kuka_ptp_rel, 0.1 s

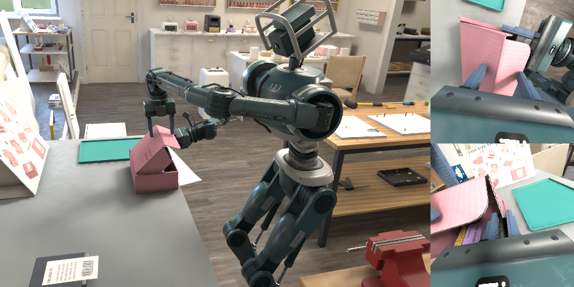R joints 24 42 -58 126 -31 -70 80, 496 -159 97, 98 -2 -21, -3 -100 -7, 18. L joints 96 -8 -89 54 99 -95 -26, 492 -93 170, -8 -1 -100, -100 -2 8, 68. Torso joints 392. Base. Camera 677 1204 688, -27 -88 -39, -96 27 5

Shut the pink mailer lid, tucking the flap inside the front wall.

R: PTP_REL {A1 -0.72, A2 3.20, A3 1.16, A4 3.10, A5 3.31, A6 0.60, A7 -0.13}
L: PTP_REL {A1 -0.07, A2 0.04, A3 -0.02, A4 -0.03, A5 -0.06, A6 0.12, A7 -0.09}
